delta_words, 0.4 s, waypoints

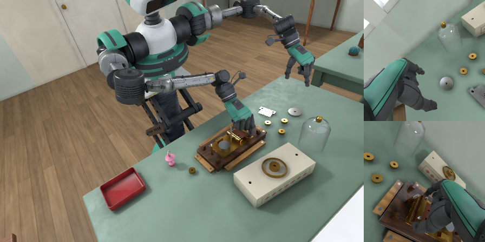R 143 621 642, 0 100 -1, 58 0 -82, 45, tips 15 5 125, 15 86 126, 6 44 69, -10 40 61, -21 40 56. L 391 524 790, 0 100 0, -58 0 81, 49, tips 15 -3 126, 15 -92 127, 6 -44 72, -10 -41 64, -21 -39 58. Base. Camera 674, -11 64 76, 99 16 0

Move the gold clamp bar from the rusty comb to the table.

R left 9 up 68 near 11 close 15t500515500i501484499m500500496r500501496l500501497 L left 53 down 40 near 3 ccw 6 open 7t500506499i500494498m500500503r500500501l501500501 B500500500
